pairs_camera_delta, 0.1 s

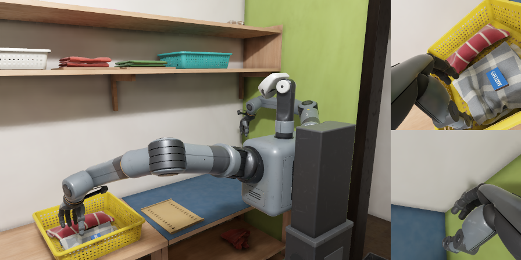R 317 21 1800, 2 98 20, -14 -20 97, 45, tips 17 16 124, 26 78 124, 6 78 125, -15 78 121. L -426 347 1006, 2 98 20, 66 14 -74, 73, tips 17 -2 124, 28 -91 125, 6 -92 125, -17 -92 121. Base. Camera 663, -2 -98 -20

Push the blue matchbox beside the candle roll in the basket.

R: position x=+0 y=+0 z=+0 thumb thumb_x=+0 thumb_y=+0 thumb_z=+0 index index_x=+1 index_y=+1 index_z=+0 middle middle_x=+0 middle_y=+0 middle_z=+0 ring ring_x=+0 ring_y=+0 ring_z=+0 | L: position x=+10 y=+3 z=+18 rotation rx=+0.0 ry=+2.0 rz=+0.4 grip=+1 thumb thumb_x=+0 thumb_y=+1 thumb_z=+0 index index_x=+0 index_y=-1 index_z=+0 middle middle_x=+0 middle_y=-1 middle_z=+0 ring ring_x=+0 ring_y=-1 ring_z=+0 | base forward=+0 left=+0 turn_left=+0.0
